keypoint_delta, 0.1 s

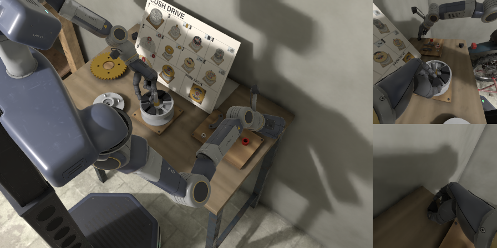R 308 1198 809, 14 85 51, 97 0 -26, 22, tips 15 21 124, 15 73 126, 7 43 74, -10 41 66, -21 39 59. L -154 1136 883, -7 84 -54, -98 3 17, 12, tips 15 -28 124, 15 -67 125, 7 -45 62, -10 -43 56, -22 -42 51. Base. Camera 1226, 0 83 56, 100 0 0

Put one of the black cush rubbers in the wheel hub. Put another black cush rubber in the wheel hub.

R500501500496499501504500499t500501500i500500500m500500500r500500500l500500499 L500502500513500497489501501t501488497i501511497m500500500r500500500l500500500 B500500500
